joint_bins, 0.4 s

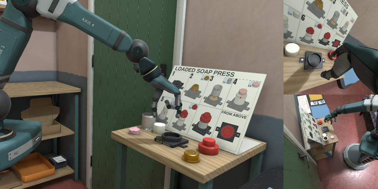R joints -9 15 102 26 0, 620 101 115, 0 0 -100, 99 15 0, 41, tips 15 9 125, 15 85 125, 6 44 74. Torso joints 471. Camera 583 -729 324, -6 98 -17, 100 7 5

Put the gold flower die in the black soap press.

151 153 100 130 127 108 128 128 128 128 128 128 128 128 128 128
